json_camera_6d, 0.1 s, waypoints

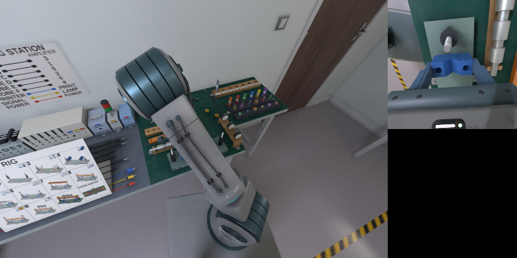R -60 116 791, 0 62 78, -37 -73 58, 70. Base. Head -9 52. Camera 771, 0 -62 -78
{"arm": {"position": [-0.060, 0.116, 0.791], "rotation": [-0.929, 0.289, -0.230, -0.369, -0.730, 0.575], "gripper": 0.070}, "base": [0.000, 0.000, 0.000], "head": [-0.149, 0.900]}

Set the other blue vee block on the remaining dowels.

{"arm": {"position": [-0.060, 0.120, 0.796], "rotation": [-0.929, 0.289, -0.230, -0.370, -0.729, 0.576], "gripper": 0.060}, "base": [0.000, 0.000, 0.000], "head": [-0.146, 0.900]}
